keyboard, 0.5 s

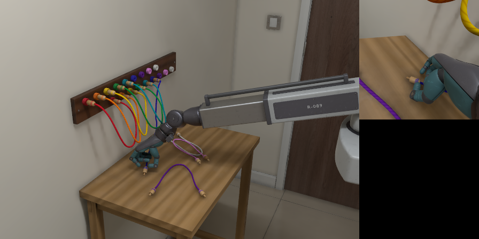R -127 768 1229, -6 98 -20, -100 -4 9, 12, tips 17 26 104, 17 69 106, 6 36 86, -8 31 78, -18 32 70. Base. Camera 784, 0 42 91, 100 -1 0

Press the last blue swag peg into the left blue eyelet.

> f14 w1 x7 thumb 0 5 0 index -1 -6 -1
